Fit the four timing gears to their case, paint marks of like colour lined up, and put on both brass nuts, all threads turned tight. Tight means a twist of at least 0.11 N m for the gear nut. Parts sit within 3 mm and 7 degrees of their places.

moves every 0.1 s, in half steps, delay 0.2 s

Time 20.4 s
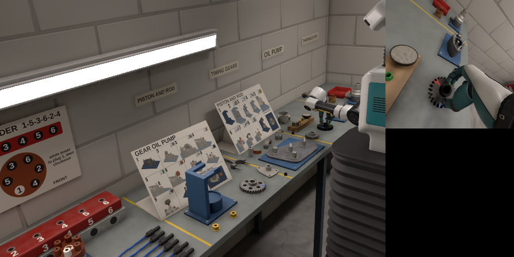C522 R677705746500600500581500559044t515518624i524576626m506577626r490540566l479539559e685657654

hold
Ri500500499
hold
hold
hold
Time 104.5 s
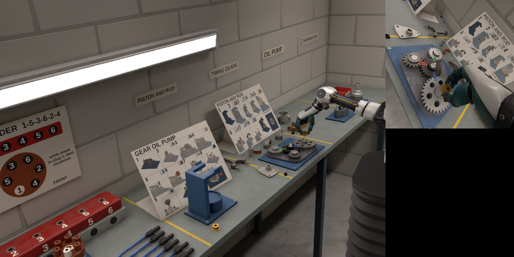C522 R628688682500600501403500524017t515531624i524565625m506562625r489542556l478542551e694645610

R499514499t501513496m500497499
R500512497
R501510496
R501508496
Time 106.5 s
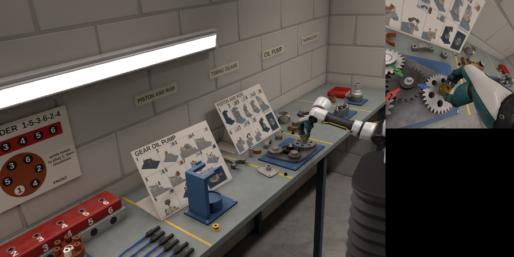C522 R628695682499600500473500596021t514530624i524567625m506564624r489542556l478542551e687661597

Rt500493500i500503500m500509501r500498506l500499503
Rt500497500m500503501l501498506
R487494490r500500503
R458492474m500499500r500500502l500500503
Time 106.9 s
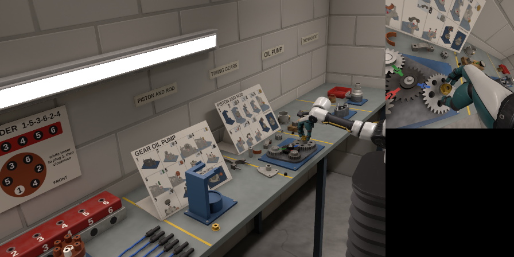C522 R628695682499600500472500596038t515521624i524573625m506575625r490540561l478540555e687661597

R455492466m500499500r500500502l500500502
R507494479r500500502
R564498500499500499500r500500502l501500501
R592498517r500500502l501500501
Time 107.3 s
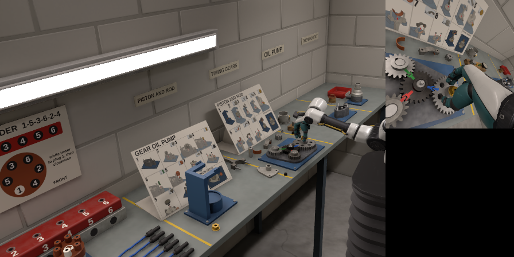C522 R623694677499600500472500596038t515520624i524573625m506574626r490540564l478539559e684663595

R585498510m499492498
R558498483i497492499
R525494466m500499500
R505496472i500499500
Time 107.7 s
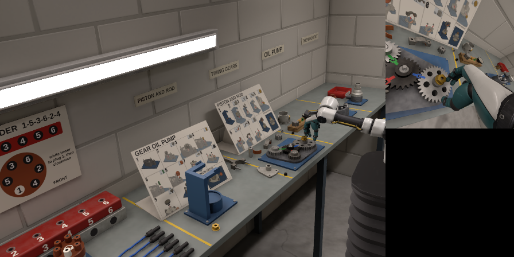C522 R639694679500600499472500596038t515520624i524573625m506572625r490540566l479539560e703656598

Ri500501500m500501500
hold
hold
hold
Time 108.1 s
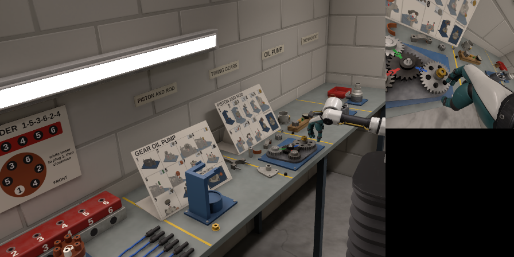C522 R639694675500600500472500596038t515520624i523573625m506573625r490540566l479539560e706656597

hold
R500496500
hold
hold
hold
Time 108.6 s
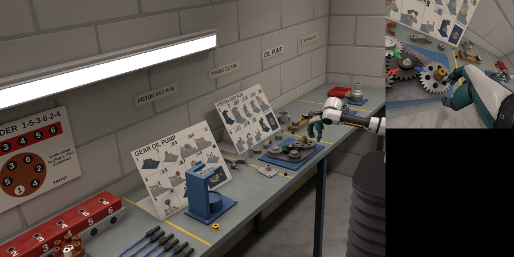C522 R639694676500600499472500596038t515520624i523573625m506573625r490540566l479539560e706656598

R466498492
R432498487
R409498479
R408498478i502507502
R426502502i503511503m501504502
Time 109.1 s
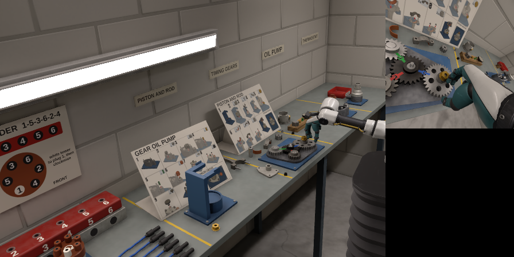C522 R631693674500600500474500596031t515520624i522564623m505569624r490540566l479539560e693662594

R465508528i501503501m501508503
R523500533m501502501
R567496523i500499499
R588494515m500499500
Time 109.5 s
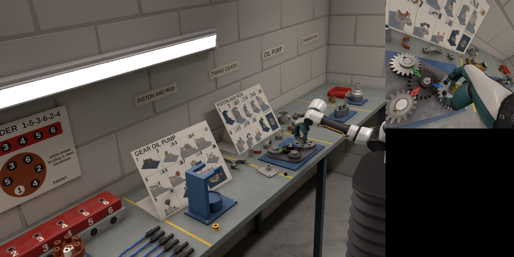C522 R621695676500600499473501596038t515520624i524574626m506574625r490540566l479539560e682663595

R586496511
R561496489i498494500m499497499
R525496468
R472498465
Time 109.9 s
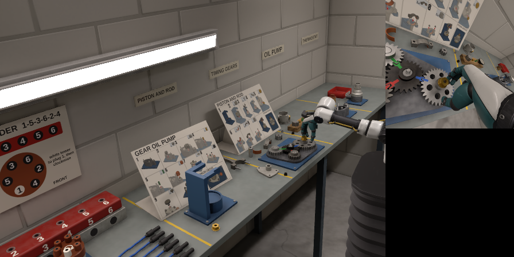C522 R637695680500600499472500596039t515520624i524575625m506573626r490540566l479539560e702657598

R436498474
R412496479
R410500481i502508501
R428502503i502510501m501505502
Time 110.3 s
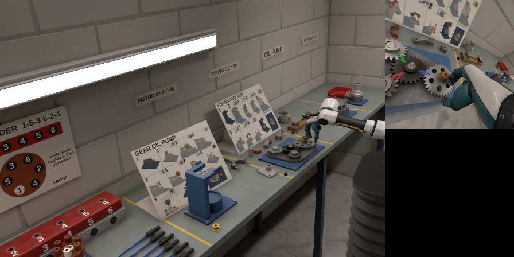C522 R632694674500600500473500596033t515520624i521564624m506572625r490540566l479539560e693662594

R467506529i501503500m502509503
R523500533m501503501
R567498523i500499500
R588494515m500499500
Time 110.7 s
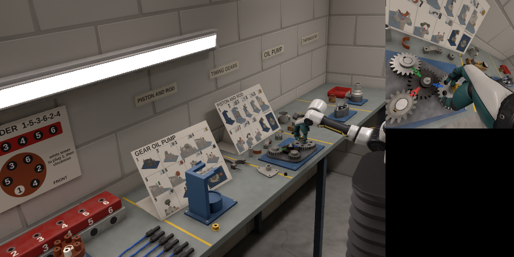C522 R621695676500600499473501596038t515520624i524574625m507574626r490540566l479539560e682663595

R588496512
R562496490i498494499m499496499
R523496467m499499500
R474496464i500499500
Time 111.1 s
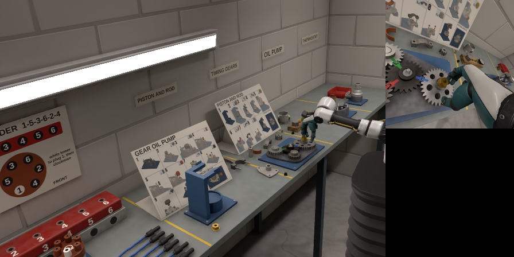C522 R637695680500600499472500596039t515520624i524575625m507574626r490540566l479539560e702657598

R434498473
R412498479
R410500481i502507502
R428504503i502510502
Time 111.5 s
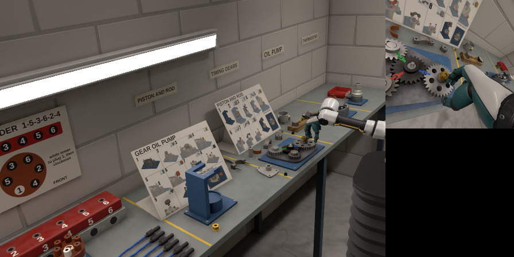C522 R632694674500600500473500596033t515520624i522565624m506572626r490540566l479539560e693663594

R467508529i500503500m502509502
R523500533i500500499m501503500
R567496523i500499500m500500499
R588494515i500499500m500499500
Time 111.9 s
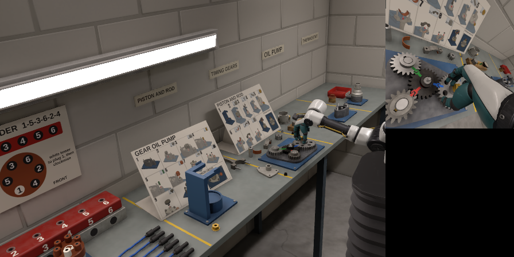C522 R621695676500600499473501596039t515520624i524574625m506574626r490540566l479539560e682663595

R588494512m499494499
R562496490
R525496468i499496500m500499500
R474498464
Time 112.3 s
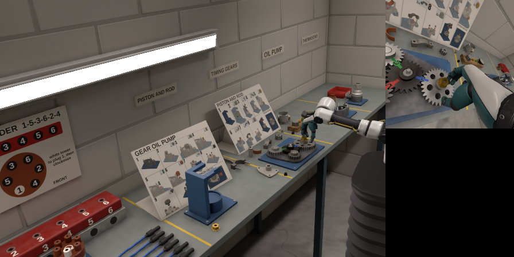C522 R637695680500600499472500596038t515520624i524575625m506573625r490540566l479539560e702657598

R436498474
R412498479
R409500482i502507501
R428502503i502510502m501506502
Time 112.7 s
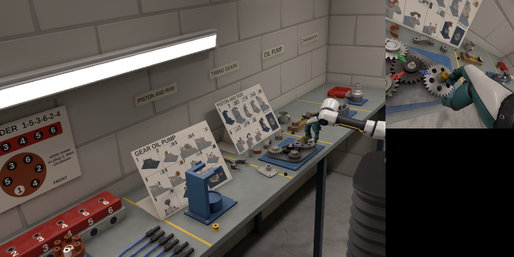C522 R632694674500600500473500596033t515520624i522564624m506572625r490540566l479539560e693663594

R468506528i501503500m501509503
R523500533m500503501
R567498523i500499500m500500499
R588494515m500499499
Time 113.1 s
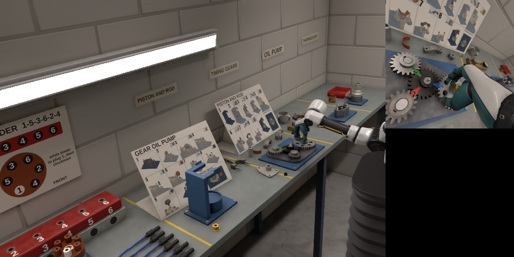C522 R621695676500600499473501596038t515520624i524574626m506574626r490540566l479539560e682663595

R588496512m499495499
R562496490i498494499
R523496467i499496499
R474496464
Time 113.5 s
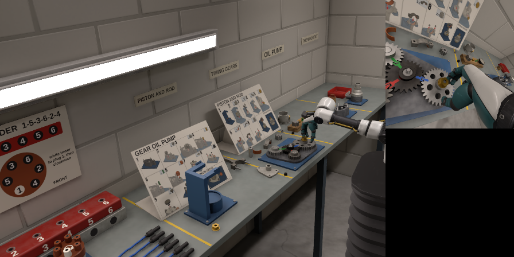C522 R637695680500600499472501596039t515520624i524575626m506573625r490540566l479539560e702657598

R436498474
R412498479
R410500481i502507502
R428502503i502510502
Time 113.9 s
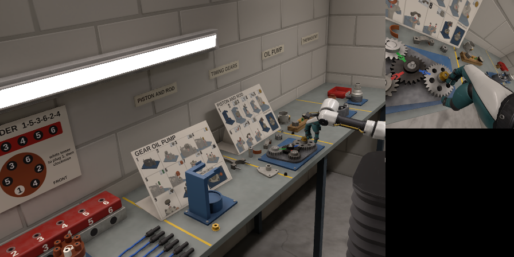C522 R632695674500600500473500596033t515520624i522564623m506572625r490540566l479539560e693663594

R468506530i501503501m502508503
R523500533i500500499m501503501
R567498523i500499500m500501500
R588496515
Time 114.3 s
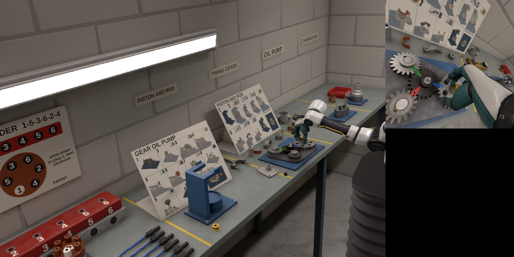C522 R622695677500600499472501596038t515520624i524574626m507574626r490540566l479539560e682663594

R588496512m499495499
R563496489i498494499
R525496466
R474496464
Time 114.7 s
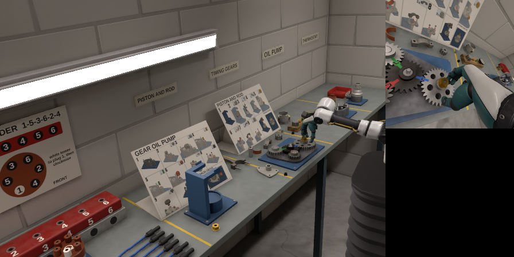C522 R637696680500600499472500596039t515520624i524575626m506574626r490540566l479539560e702657598

R434498476
R412498479
R410500481i502507502
R424502502i503512503m501502500
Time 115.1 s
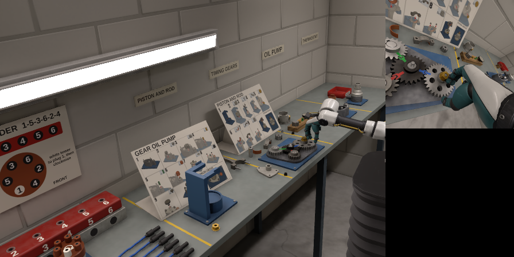C522 R631695674501600500474500596032t515520624i522563623m504571625r490540566l479539560e693663594

R457508531m502509503
R514502552i500501500m501503501
R553496554
R549494533
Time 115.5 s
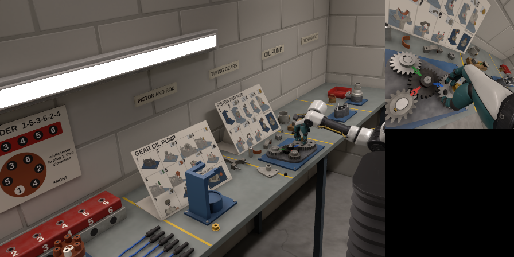C522 R620696676500600499473501596038t515520624i524575626m506574626r490540566l479539560e681663595

Ri500499500
R501494496
hold
hold
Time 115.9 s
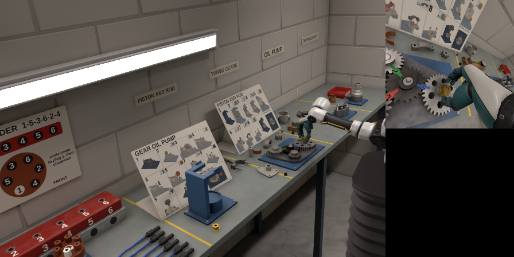C522 R628696683500600499472501596038t515520624i524573626m507574626r490540566l479539560e686661598

hold
hold
hold
R500496497
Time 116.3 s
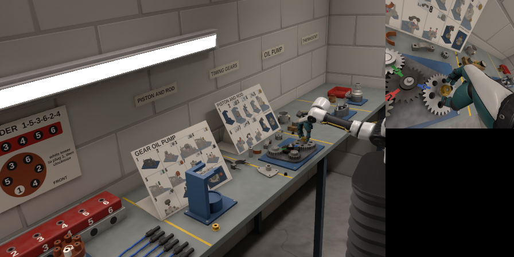C522 R628696683500600499472501596038t515520624i524573626m507573626r490540566l479539560e686661598

hold
hold
R499498496
hold
hold
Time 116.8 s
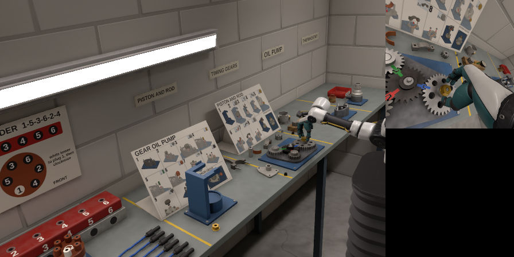C522 R628696683500600499472500596038t515520624i524573626m507573626r490540566l479539560e686661598

hold
R500496497500466500500
R500496497500432500500
R501494499501414501500
R500496497501412501500
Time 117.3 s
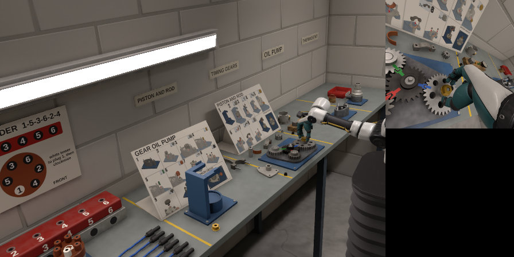C522 R628696682500600499459501591038t515520624i524573626m507573626r490540566l479539560e690658600

R500494497501414501500
R497494497500416500500
R500494497500416500500
R499496499499420501500t500504500i500495500m500496500
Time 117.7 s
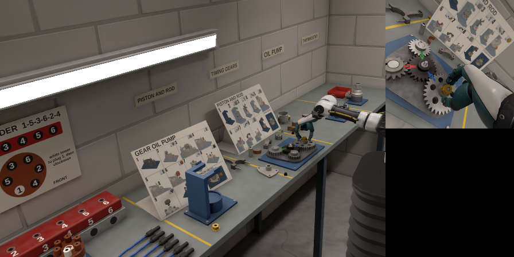C522 R628696682500600500414501551038t515520624i524573626m507573626r490540566l479539560e694650606

R500494497500444503500t500505500i500493500m500494500
R497494494501474501500t500505500i500493500m500494500
Rt500505500i500493500m500494500
R501496496t500504500i500493500m500494500
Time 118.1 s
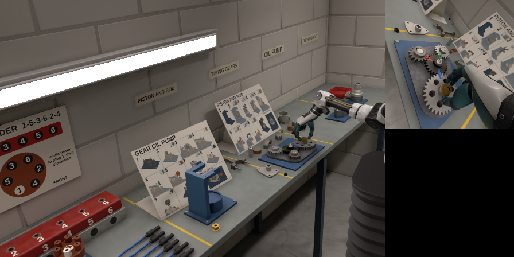C522 R627696682500600499400500507029t515524624i524568626m507569626r490540566l479539560e686645611

R501496496500500500500t500504500i500493500m500494500
Rt500501500i499497499m500498499
Rt501510497i498493497m499495497r500500499l500500499
R503498497t502521494i498489496m499491496r500500497l500500497
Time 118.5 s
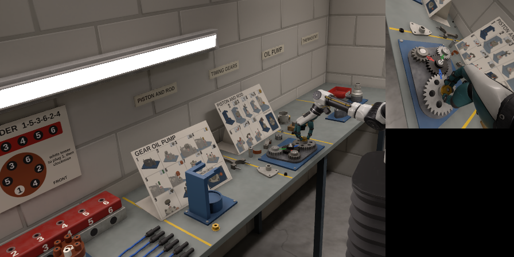C522 R627696682500600500400500506021t515527625i525562627m507564626r490540566l479539560e685645611

Rt503529489i498484494m499487494
Rr500500497l501500497
Ri497484494m499486494r500500497
Rl501501498
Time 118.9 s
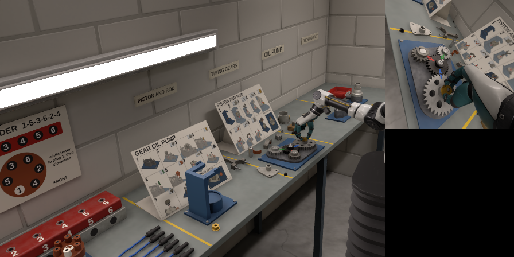C522 R627696682500600500400500506018t515530624i525562626m506563625r490540563l479539557e685645611

Rr500500497l500501498
hold
R500496500500502500500m500485494r500501497l500500498
R500496500500522500500
